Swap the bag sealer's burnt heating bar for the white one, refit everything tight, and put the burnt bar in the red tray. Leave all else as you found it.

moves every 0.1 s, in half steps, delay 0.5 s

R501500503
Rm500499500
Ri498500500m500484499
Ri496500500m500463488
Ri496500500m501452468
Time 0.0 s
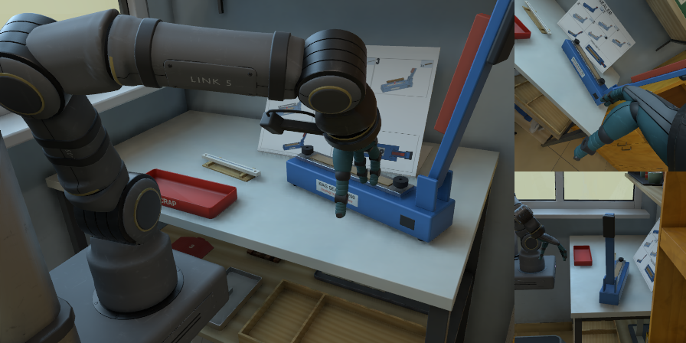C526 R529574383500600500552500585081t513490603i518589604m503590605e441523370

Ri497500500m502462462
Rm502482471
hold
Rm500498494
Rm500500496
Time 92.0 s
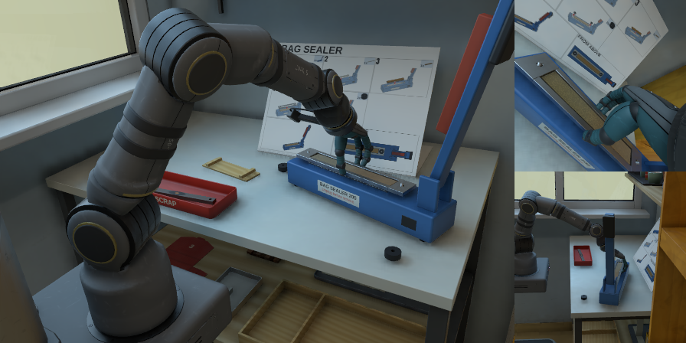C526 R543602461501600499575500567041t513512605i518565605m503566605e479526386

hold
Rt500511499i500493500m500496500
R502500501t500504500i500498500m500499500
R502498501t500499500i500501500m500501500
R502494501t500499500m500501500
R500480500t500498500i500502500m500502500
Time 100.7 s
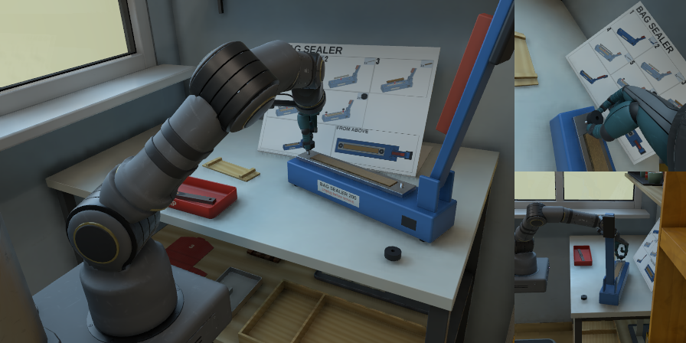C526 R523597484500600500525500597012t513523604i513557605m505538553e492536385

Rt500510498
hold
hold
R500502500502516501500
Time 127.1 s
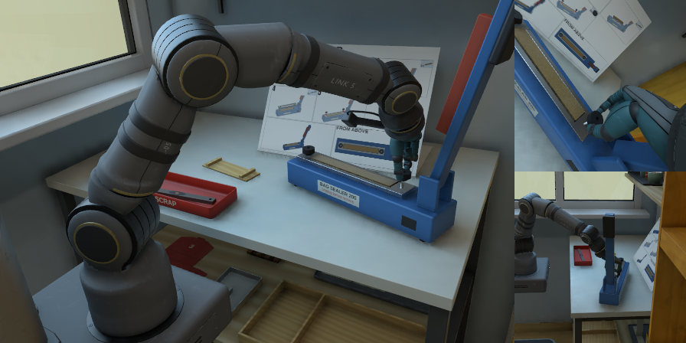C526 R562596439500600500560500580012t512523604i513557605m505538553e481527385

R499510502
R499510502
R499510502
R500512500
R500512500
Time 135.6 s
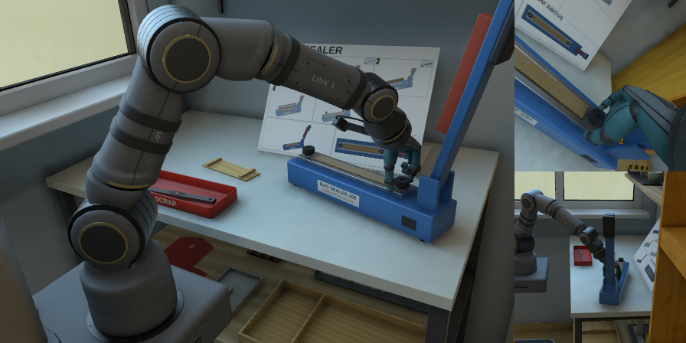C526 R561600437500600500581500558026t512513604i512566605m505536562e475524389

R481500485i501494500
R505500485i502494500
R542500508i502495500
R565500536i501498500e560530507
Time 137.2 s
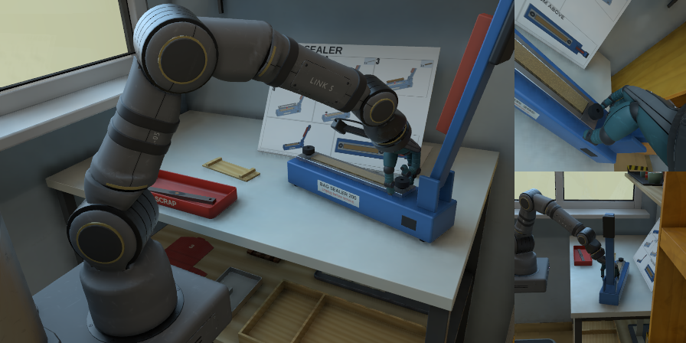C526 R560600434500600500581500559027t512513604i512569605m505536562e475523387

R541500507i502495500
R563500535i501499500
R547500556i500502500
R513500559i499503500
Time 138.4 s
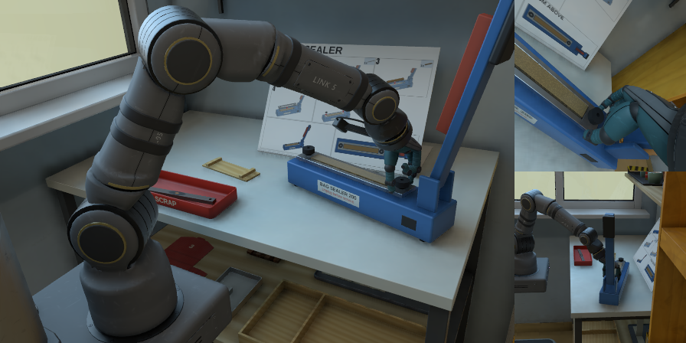C526 R561601437500600500581500559025t512513604i513565605m505536562e476524389

R531500505i501494500
R551500534
R535500553i500501500
R508500556t500502500i500499500
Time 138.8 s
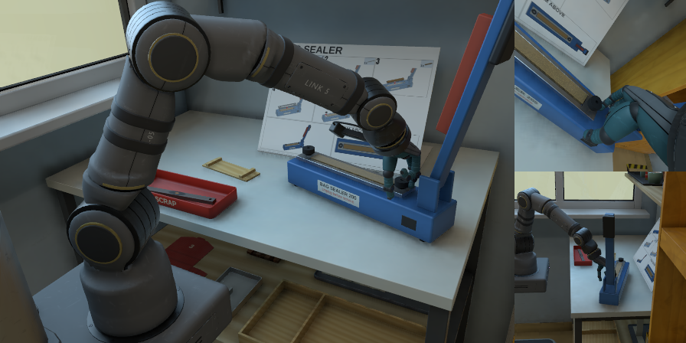C526 R559600431500600500581500558028t512513604i512570605m505536562e473523387

R490498542501492498500t500504500i500495500
R489496524501484498500t500502500i500499500
R496496509500478500500
R498496504500474500500
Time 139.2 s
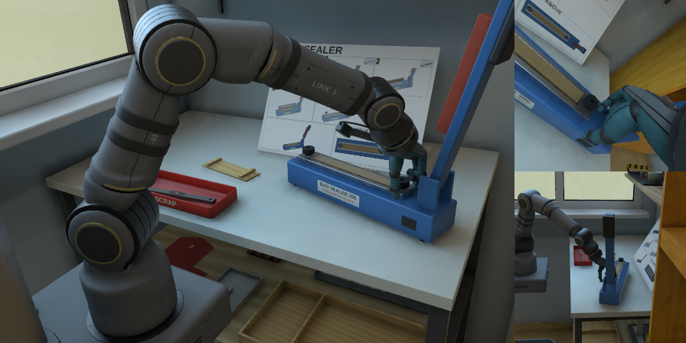C526 R563600432500600500581500559025t512513604i513564605m505536562e475524386

R502496501500464500500
R500498500500458500500t500502500i500497500
R502498501500466500500t500508500i500495500
Rt500510500i500495500
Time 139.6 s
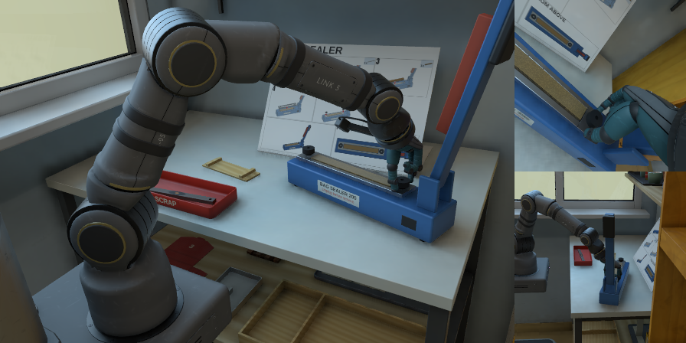C526 R562600439500600500578500562021t513515604i513562605m505536562e478525389

R500498500500494500500t500505500i500495500
R500500500t500499500i500495500
Rt500501500i500499500
R500500500500506500500t501508498i501494498m500500499
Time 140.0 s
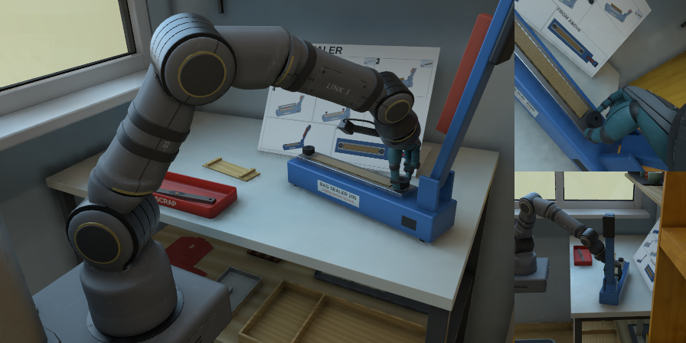C526 R562600439500600500565500576021t513516605i513562605m505536562e481527385

R500500500500528500500t502515496i502488496m500500497
R499500502500552500500t501517495i502484495
R499500502500570500500m500500497
R499500502500580500500t502515496m500500497
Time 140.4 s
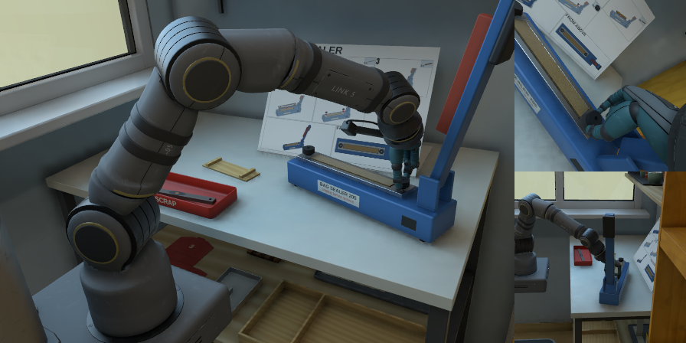C526 R562600439500600500561500579014t512520605i513558606m505536562e482528384

R500498500501584498500
R502498501501584498500t504515496m500500497
R502498501501584498500
R502498501501586498500
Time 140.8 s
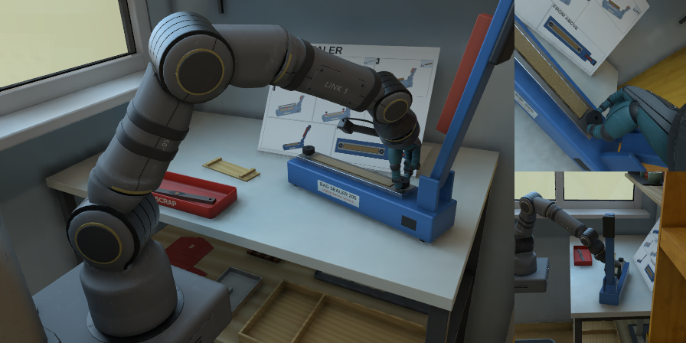C526 R562600439499600499576501564011t511523604i513556605m505536559e478525388

R502498501499586497500m500500498
R502498501499586497500e500516553
R502498501498586499500
R502498501498582499500t507516496i502486496m500501498
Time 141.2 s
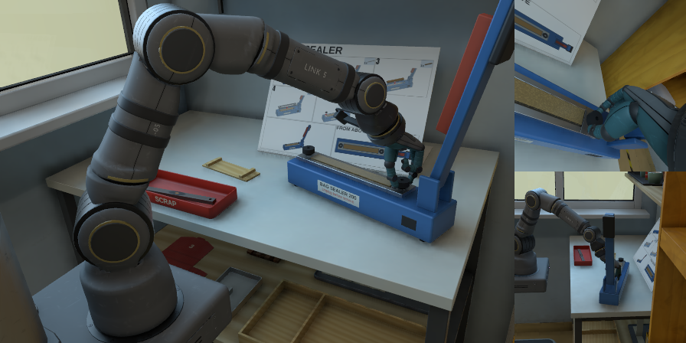C526 R562600439499600500595501530011t511523604i513556605m506537556e473524396

R500498500498562499500
R500498500
hold
hold
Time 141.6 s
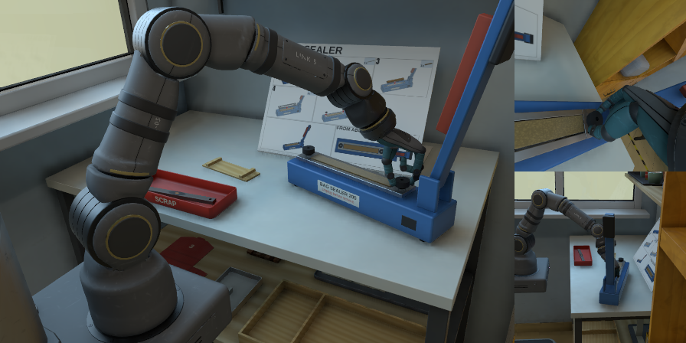C526 R562600439499600501599501485011t510523604i513556605m506537554e471525405

Rt509516495
hold
R502500501
hold
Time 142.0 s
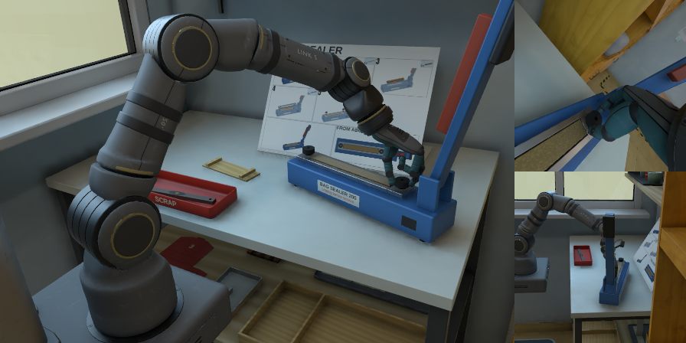C526 R562600438499600501589501455011t509523604i514556605m506538553e473528411

Rt510516495
hold
Rt509514496i501489497
Rt503506499i500495499
R502498505t499500500i500501500
R502498505500482500500t499499500i500501500
R502500505500456500500t500498500i500502500
R501500503500432500500i500502500
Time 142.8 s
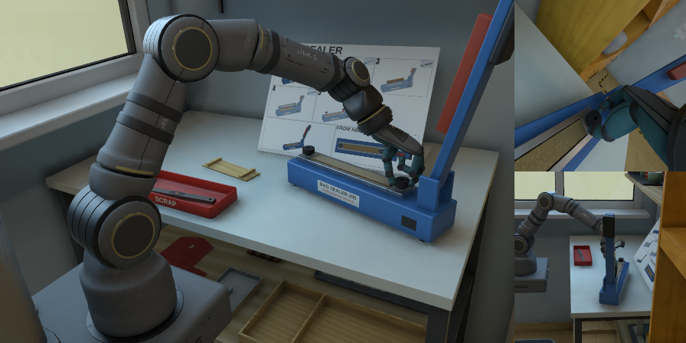C526 R562600438500600500589500454011t510523604i514556605m506538553e473528411

R501500503500420500500t502495500i501504500
R500498500501416498500t503494500i500506500m500499504
R501498498501414498500t503495500i499504500m500500505
R501498498501414498500i499502500m500501506
R501498498500414500500t502499500m500500505
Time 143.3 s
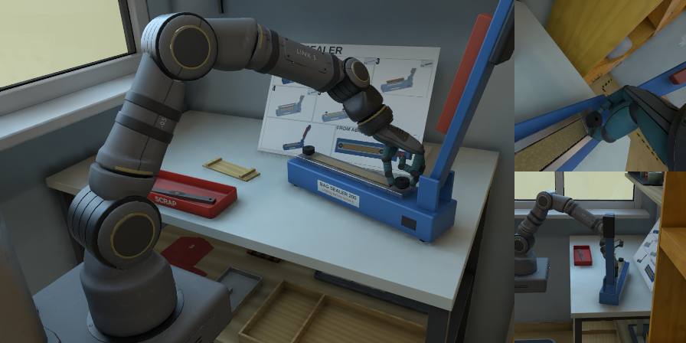C526 R562600439500600500594501466015t508520604i513558605m506538553e472527410

R503498499501414498500m500500504
R503498499501414498500t501502500i500499500m500499504
R503498499503414499500t501505500i500493500
R502496501503416499500t501509500i500490500
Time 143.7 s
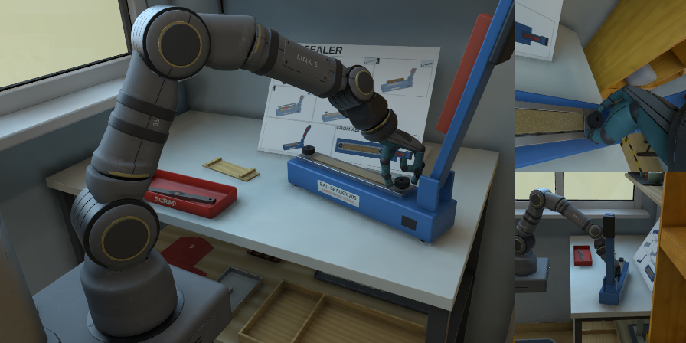C526 R562600439499600500599501517023t511515604i513563605m506537557e472524400

R502496501504434500500t500504500i500496500
Rt500504500i500498500
Rt499500500i501497500
R500498500500498500500t500507498i501491498m500500498
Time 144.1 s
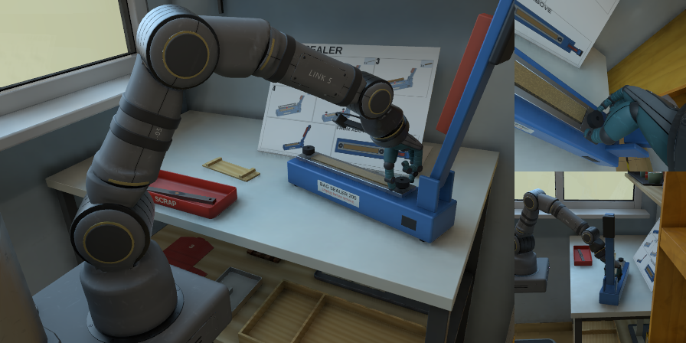C526 R562600439500600499584501554022t512515604i513563605m506537562e475524393

R499498502500520500500t501513497i502485496m500500497
R499500502499546502500t501516496i502484495
R499500502499568502500i502483495m500500497
R500500500500578500500t502516496m500500497
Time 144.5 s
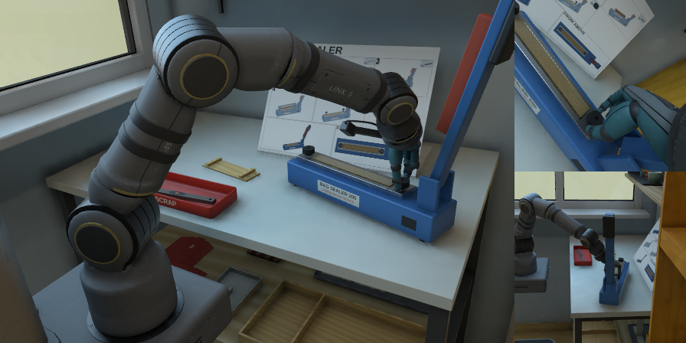C526 R562600439500600500562500579014t513521604i513558605m506537562e481527385

R500498500500584500500t505516496
R501498498501584498500m500500497
R501498498501586498500
R501498498499586497500t510516496m500500497
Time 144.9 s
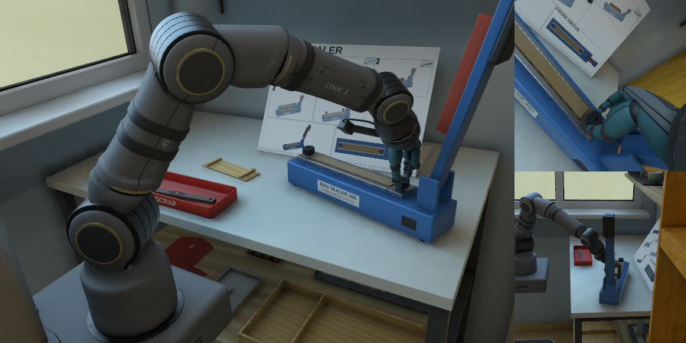C526 R562600439500600500571500570011t511522604i513555605m506537560e480526386

R501498498499588497500
R501498498498588499500e498514554
R501498498498588499500t512516496m500501498
R499498497498586499500
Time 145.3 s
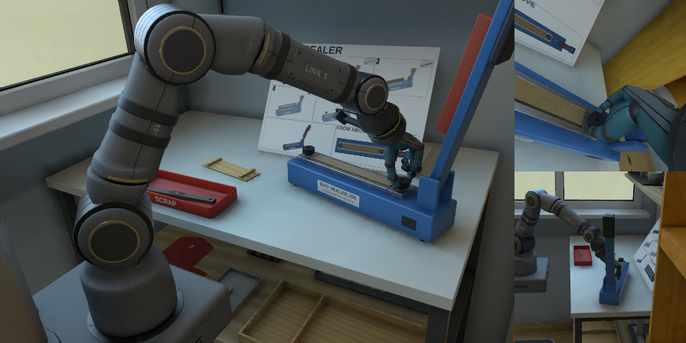C526 R562600439499600500594501533011t507523604i513555605m506537556e474524396

R499498497496568498500t515516495
hold
hold
Ri502486495
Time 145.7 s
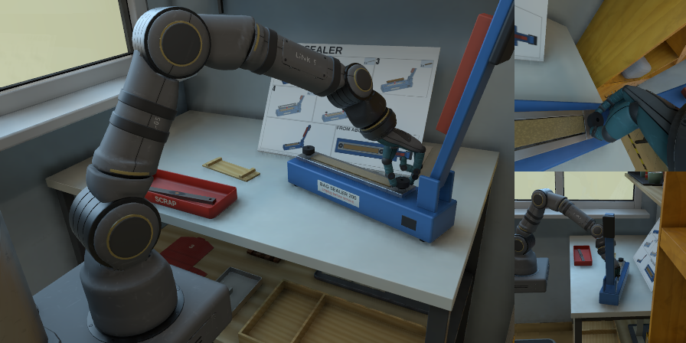C526 R562600439499600501599501488011t506523604i514555605m506537554e471524405

hold
hold
Rt512513496i501488496
R501496507t505506499i500495499
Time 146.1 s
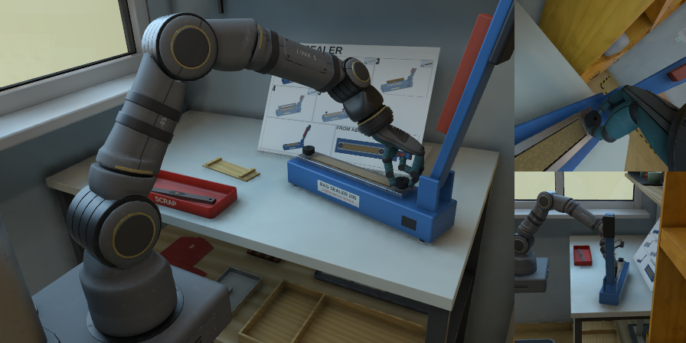C526 R562600438500600500590500456010t507523604i513554605m506538553e472527411

R501494507t500499500i500501500
R499490506
R496474505t501499500i500501500
R484458502t502499500i501500500
R453448497t501497500i500502500
R422448493t503491501i500509500m500499504
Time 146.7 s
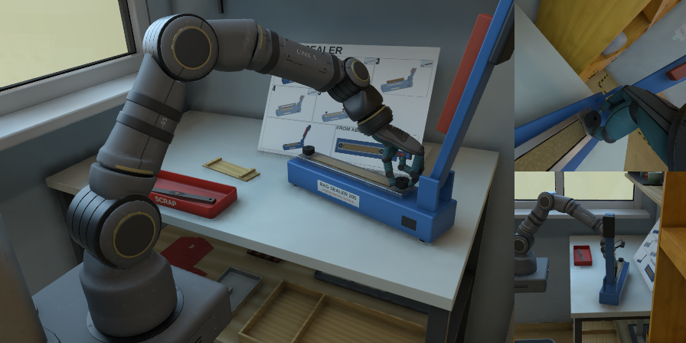C526 R562600438500600500589500454011t506522603i513555605m506538553e472528412

R399456492t504486501i500515500m500498506
R390464490t504484501i500516500m500498506
R401472491t503489500m500500505
R421480491m500501504
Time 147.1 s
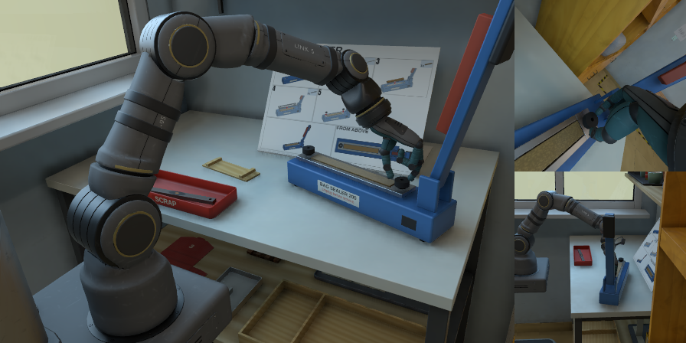C526 R560594439500600500589500454014t507520603i513557606m506538553e470526410

R448488494
R473494497t501499500
hold
Rm500500501
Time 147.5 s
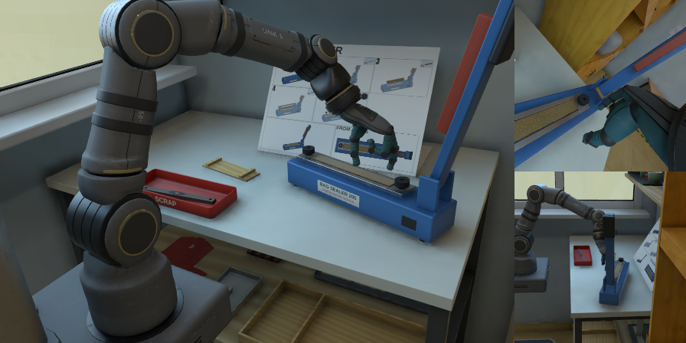C526 R546589437501600500589500454034t511507605i513572606m506536558e461521404

hold
hold
hold
hold
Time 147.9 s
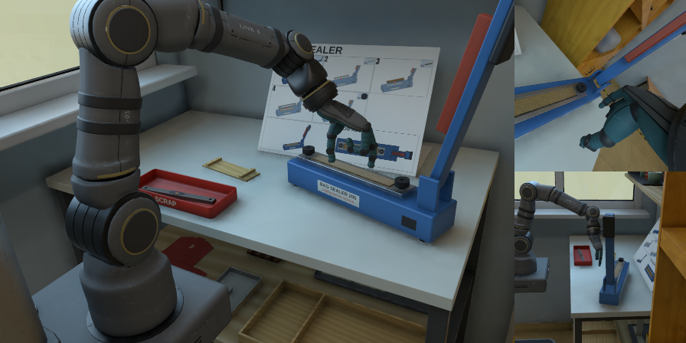C526 R537587436500600500589500454040t512503604i513575606m506537562e455518397

hold
hold
hold
hold
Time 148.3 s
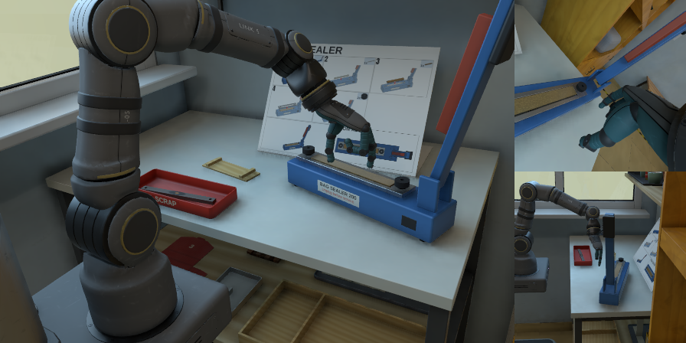C526 R537587436500600500589500454040t513503604i513575606m506537562e455518397

hold
hold
hold
hold
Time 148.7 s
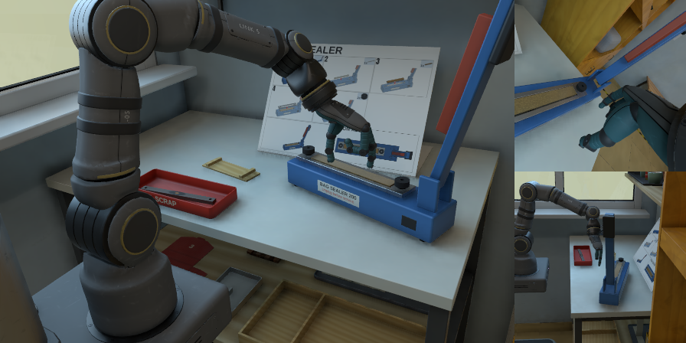C526 R537587436500600500589500454040t513503604i513575606m506537562e455518397

done
